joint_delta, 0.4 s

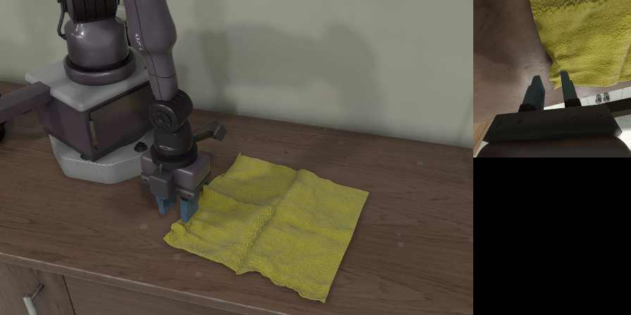R joints 25 40 9 133 -37 9 -85, 268 -79 851, 0 0 -100, 97 23 0, 31. Camera 700 -470 1392, -50 62 -61, 77 64 2

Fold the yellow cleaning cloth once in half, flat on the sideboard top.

R445567436479486431521504
